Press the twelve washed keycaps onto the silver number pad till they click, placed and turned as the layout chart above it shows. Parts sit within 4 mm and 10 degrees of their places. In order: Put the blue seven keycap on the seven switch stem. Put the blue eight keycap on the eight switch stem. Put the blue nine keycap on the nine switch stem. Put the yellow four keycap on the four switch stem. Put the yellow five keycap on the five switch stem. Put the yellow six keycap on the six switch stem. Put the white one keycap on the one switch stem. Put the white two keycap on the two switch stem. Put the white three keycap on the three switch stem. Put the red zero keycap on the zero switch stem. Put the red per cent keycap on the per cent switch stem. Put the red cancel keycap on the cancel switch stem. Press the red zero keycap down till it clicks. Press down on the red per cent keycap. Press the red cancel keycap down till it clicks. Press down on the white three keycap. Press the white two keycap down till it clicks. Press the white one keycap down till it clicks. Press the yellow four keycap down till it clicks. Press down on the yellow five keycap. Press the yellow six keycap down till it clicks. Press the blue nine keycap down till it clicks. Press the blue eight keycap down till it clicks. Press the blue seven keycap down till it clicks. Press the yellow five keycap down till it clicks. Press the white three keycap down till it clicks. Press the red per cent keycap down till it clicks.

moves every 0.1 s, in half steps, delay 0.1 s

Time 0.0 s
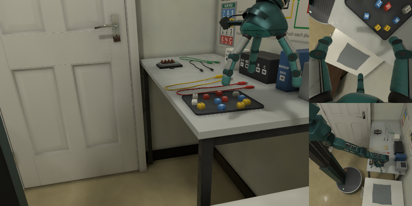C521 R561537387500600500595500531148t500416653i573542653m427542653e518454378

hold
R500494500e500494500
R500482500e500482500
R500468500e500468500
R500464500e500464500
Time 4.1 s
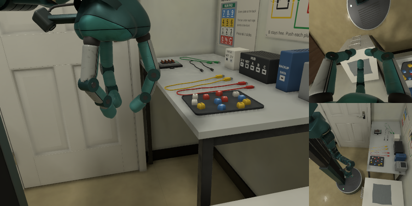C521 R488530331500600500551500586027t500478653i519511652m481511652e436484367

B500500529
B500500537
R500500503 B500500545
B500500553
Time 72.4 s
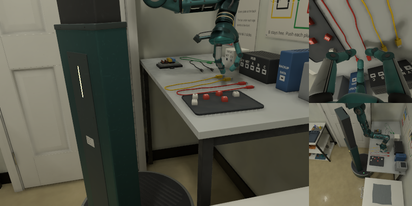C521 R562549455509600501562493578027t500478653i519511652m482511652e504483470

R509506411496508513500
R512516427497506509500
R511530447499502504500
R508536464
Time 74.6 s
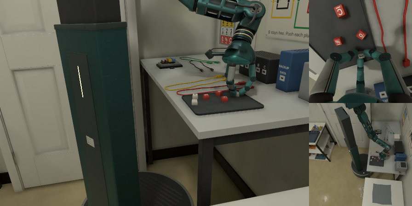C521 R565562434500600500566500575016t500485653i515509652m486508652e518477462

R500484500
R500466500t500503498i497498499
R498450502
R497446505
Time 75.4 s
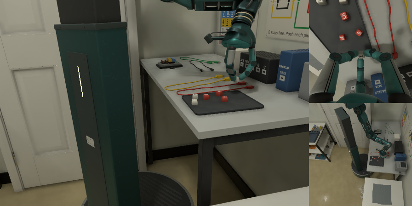C521 R564548438501600500566499575016t500485652i515509652m486508652e510481466

R493502576500498488500
R495504592501502484500
R502506607505508479500
R504508619508516476500
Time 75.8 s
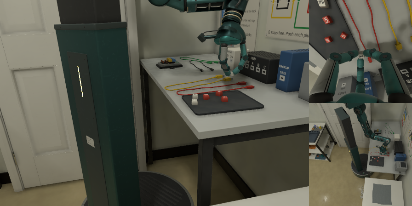C521 R563549454511599499565493575016t500485652i515509652m486508652e502483471

R506508631516524475500
R503508637522534476500
R492506645529542481500
R479504650533548488500
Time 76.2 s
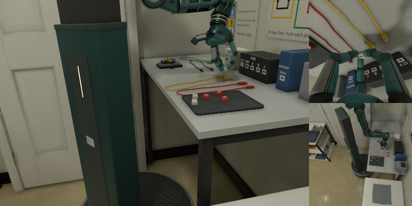C521 R564550481528596506576474560016t500485652i515509652m486508652e497484475

R459502651533554501500
R439500646530556511500
R423498635524554522500
R409496623517550530500
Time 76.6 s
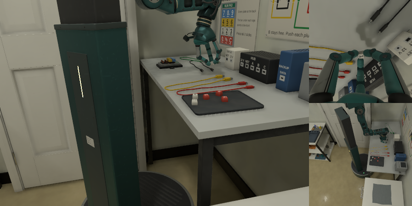C521 R555550511531594513592467522016t500485652i515509652m486508652e495484478

R401494608508544535500
R399492596502536534500
R404492589495532531500
R411492586492530526500
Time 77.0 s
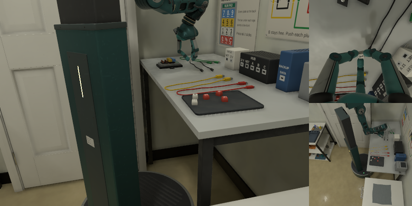C521 R535549533514599509599487493016t500485652i515509652m486508652e496484483

R421494586493530521500
R430494589494530515500
R440496591496530511500
R451498591497532507500
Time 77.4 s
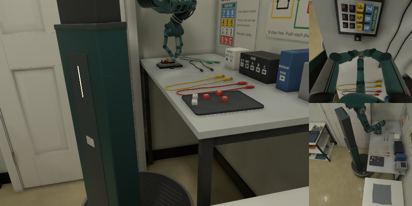C521 R518548550502600501596498473016t500485652i515509652m486508652e497482492

R461502584499532504500
R470506572500528502500
R479512554502522500500i496497498m503498499
R486516539502516500500
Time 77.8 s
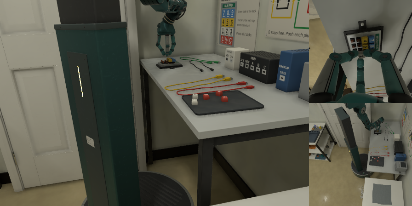C521 R510549566500600499589500454016t500485652i515509652m486508652e497479501

R493514521502510500500
R498508511
R498506502502502500500
R500504500
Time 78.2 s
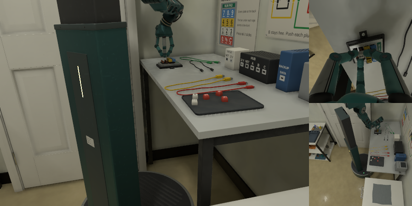C521 R509551570500600499586500449016t500485652i515508652m486508652e497478503

R500506500
R500508500
R500506500
hold
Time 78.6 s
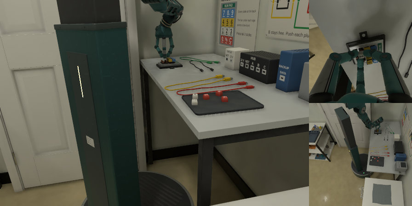C521 R509553570500600500585500448016t500485652i515508652m486508652e497478503

hold
R500502502
Rt500502499i497498499m502498499
R500502502t500501500i499499500m501499500
R500504502t500499500i501500500m499500500
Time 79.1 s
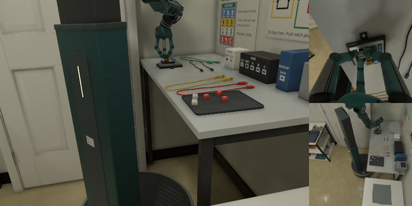C521 R509553570500600500586500448016t500485652i515508652m486508652e498478503

Rt500499500i501501500m499501500
Rt500498500i502501500m498501500
Ri502501500
R500498500t500498500i502501500m498501500
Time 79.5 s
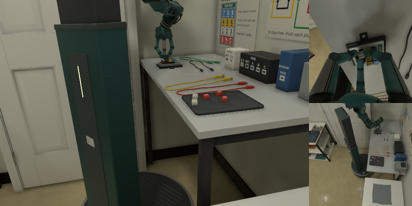C521 R509554571500600500586500448019t500483653i516509652m484509652e498478504

R500492500t500497500i504502500m498501500
R502486498i504503500m498501500
R501482494t500498500
R502478486t500498500i500500501m499501500
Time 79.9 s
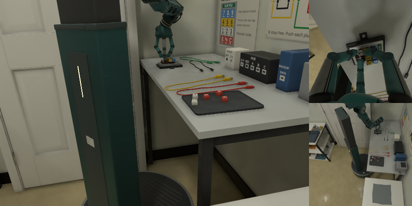C521 R509552570500600500586500448025t500480653i519511652m482510653e497478502

R503480469
R506484450i499499500
R510494425
R513498407
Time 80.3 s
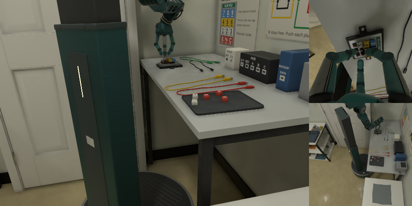C521 R510548563500600500586500448027t500478653i519511653m482511653e495482493

R514500388
R516500378500502500500
R517502369498508500500
R518502367498518500500
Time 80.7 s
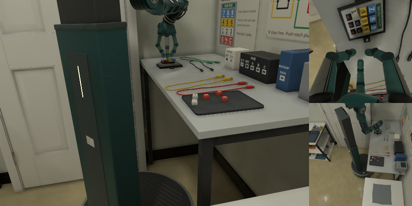C521 R513548540500600501585501447027t500478653i519511652m482511653e487485476

R518502367498538500500
R518500367498556498500
R517502369498574498500
R517502371498586498500
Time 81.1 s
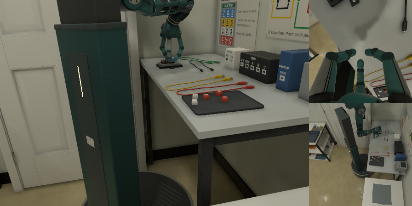C521 R516548513500600501566501425027t500478653i519511652m482511653e469484464

R516502378496590501500
R517502384496588499500
R518502388496586499500
R518502388496586499500
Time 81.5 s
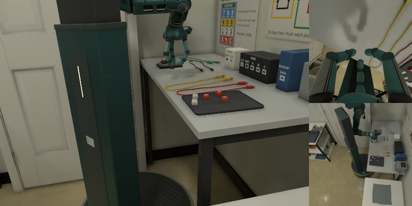C521 R519548488500600501510501401027t500478653i519511652m482511653e456481475

R517502384496588501500
R518502375498594500500
R518502367498598500500
R519502363496602501500
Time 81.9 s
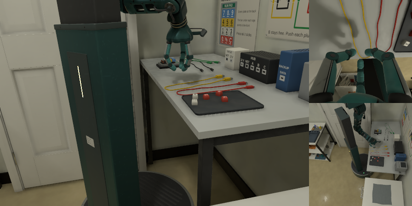C521 R522548464500600502449502414027t500478653i519511652m482511653e464481489

R519502363496602501500
R518500367496602501500
R516502376496602501500
R514510392498598500500
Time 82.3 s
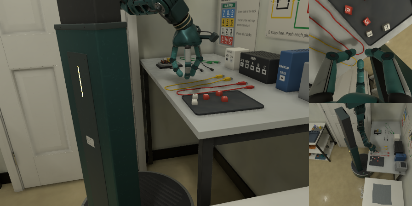C521 R526548438500600501405500468027t500478653i519511652m482511653e474484486

R513520409498590500500
R511532431498572500500
R508538454496552501500
R506534475496532501500
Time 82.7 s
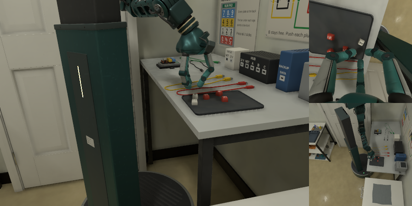C521 R528553421500600502403500525027t500478653i519511652m482511653e478485481

R504520487498516500500
R501508496
hold
hold
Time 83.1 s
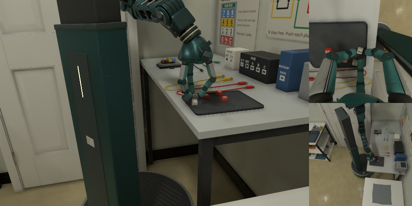C521 R528556419500600501406500535027t500478653i519511652m482511653e478485480

hold
hold
R500490500
R500478500
R500470502
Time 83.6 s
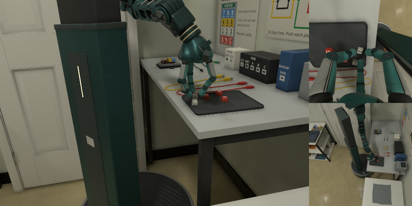C521 R528554419500600500406500535027t500478653i519511652m482511653e478485480

R501468506500496500500
R504472513500488500500
R508478523500482500500
R510488535500474500500
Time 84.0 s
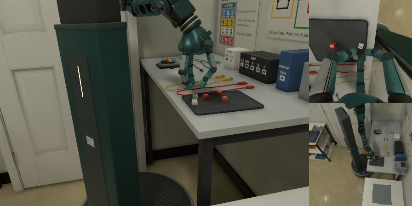C521 R529549421500600500404500528027t500478653i519511652m482511653e477485481

R512494547500468500500
R516498558500460500500
R520500568500454500500
R523500575502450500500
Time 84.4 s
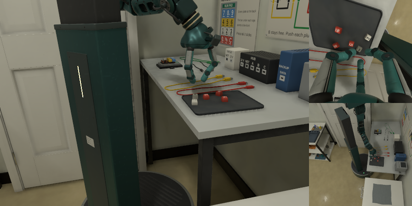C521 R532548432500600499400500501027t500478653i519511652m482511653e473484484

R524500581502448500500
R524500585502448500500
R523500587502448500500
R520500594502448500500
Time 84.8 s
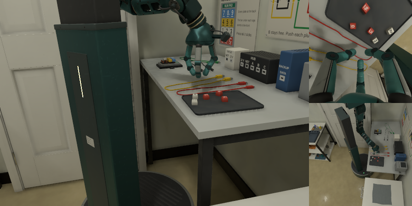C521 R537548450499600499406499465027t500478653i519511652m482511653e468483483

R515500601502448498500
R507500614502448498500
R501500628502448500500
R491500641502450500500
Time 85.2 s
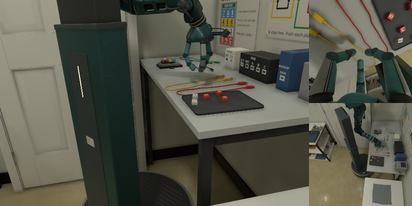C521 R539548473500600499426499433027t500478653i519511652m482511653e462483476

R485500651502450500500
R474500657504448499500
R466500658504448501500
R459500651504448501500
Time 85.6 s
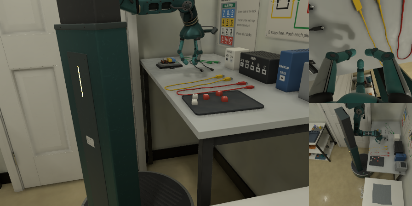C521 R534548504500600499455499411027t500478653i519511652m482511653e465483464

R453500644504448499500
R450500634504450501500
R446500627502450502500
R445498619502452502500
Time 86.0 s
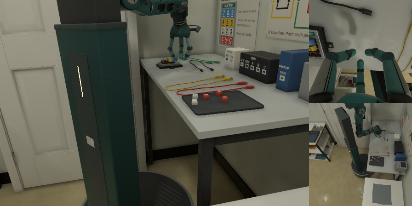C521 R524548531501600499490499401027t500478653i519511652m482511653e478485466

R442498615502454502500
R444498611502462502500
R447500608502468502500
R452500599502478502500
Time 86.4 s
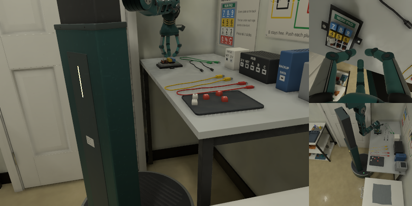C521 R513548554501600499518499402027t500478653i519511652m482511653e486485478

R456498591502484502500
R462500575502492502500
R470504560502496502500
R480508540
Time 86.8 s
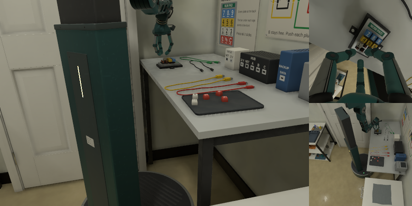C521 R505549570501600499526499403027t500478653i519511652m482511653e489483490

R487510529
R492508515
R497506507
hold
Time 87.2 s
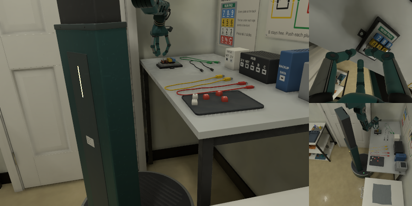C521 R503550574500600500526500403027t500478653i519511652m482511653e490482494

hold
R500500500
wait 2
R500506500
R500512500
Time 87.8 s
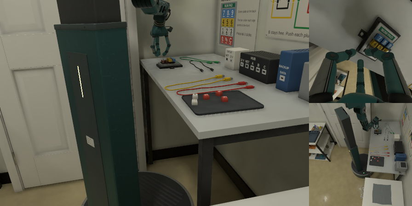C521 R503551574500600500526500403027t500478653i519511652m482511653e490482494

R502514500
R502510500
R503508495
R503504493
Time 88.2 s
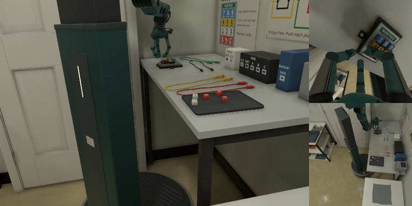C521 R503553573500600500526500403027t500478653i519511652m482511653e490482494

R505502491
R505500493
R505500491
R505500491
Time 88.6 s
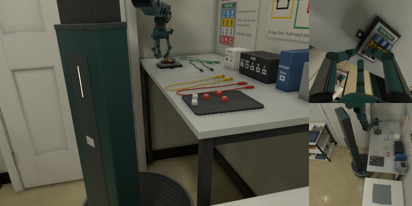C521 R504553572500600500526500403026t500478653i519511652m482511653e490482493

R505500491i501500501
R505500493
R505500493
R503498495
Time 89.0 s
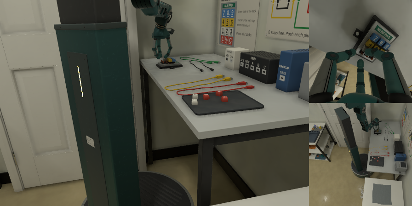C521 R505553570500600500526500403027t500478653i519511653m482511653e490483491

R502490498
R502484498
R500480490
R499478482
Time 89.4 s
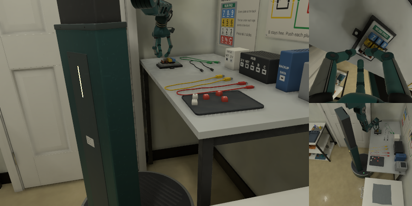C521 R505550569500600500526500403027t500478653i519511653m482511653e489483490

R498482478
R499490482
R500496488
hold
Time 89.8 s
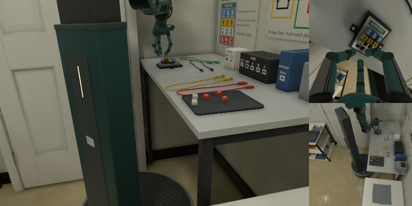C521 R505548566500600500526500403027t500478653i519511653m482511653e488484486

hold
hold
R500500500
R503500495
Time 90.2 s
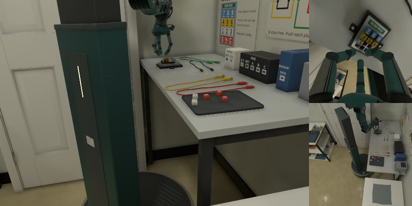C521 R505548566500600500526500403027t500478653i519511653m482511653e488484486

R508500487
R512500476
R520500460
R529500444500502500500
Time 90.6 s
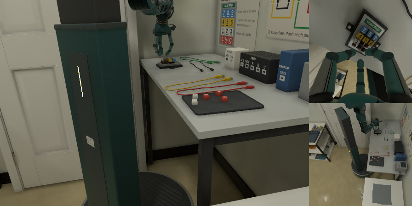C521 R507548561500600500526500403027t500478653i519511653m482511653e488485482

R540500426500508500500
R546500411500516500500
R552500398498524500500
R557500391498532500500
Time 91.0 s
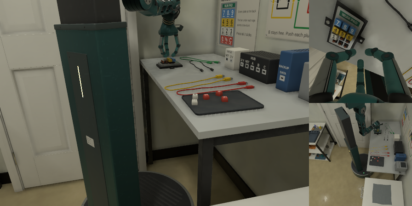C521 R516548544499600501516501401027t500478653i519511653m482511653e483485471

R560500386498542498500
R560502384498550498500
R556502377498554498500
R555502371498556498500
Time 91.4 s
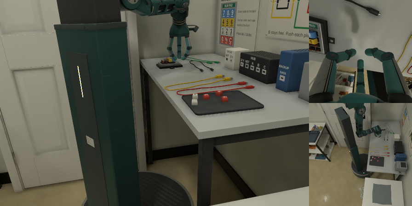C521 R528548520499600501483501401027t500478653i519511653m482511653e472484464

R551500360498558498500
R548500350498558498500
R538502341498558498500
R532502338498558498500
